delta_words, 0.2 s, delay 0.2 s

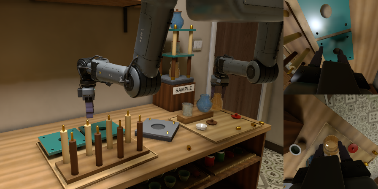R 457 368 1319, 5 97 25, 98 0 -20, 47. L -227 354 955, 0 100 0, -16 0 99, 50. Base. Camera 1292, 0 27 96, 100 -1 0

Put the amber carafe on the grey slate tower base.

R left 17 up 103 near 10 ccw 13 close 10 L away 1 tipaway 0 B500500500
